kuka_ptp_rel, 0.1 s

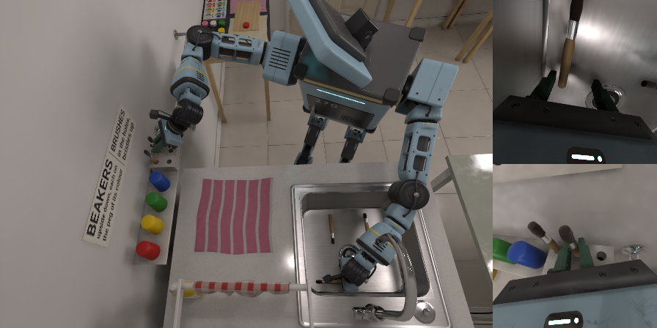R joints -25 114 50 102 51 -74 84, 585 -535 1142, 59 -57 -57, -69 -72 -1, 15. L joints 89 17 -80 34 74 -75 -46, 640 262 757, -1 1 -100, -89 -45 1, 68. Torso joints 445. Base. Camera 837 79 1975, -35 -29 -89, -46 88 -11

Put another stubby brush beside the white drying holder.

R: PTP_REL {A1 -0.04, A2 -0.02, A3 -0.04, A4 0.01, A5 -0.06, A6 0.03, A7 0.03}
R: GRIP(27.2)
L: PTP_REL {A1 0.01, A2 -0.03, A3 0.01, A4 -0.06, A5 0.01, A6 0.00, A7 -0.03}
L: GRIP(64.8)
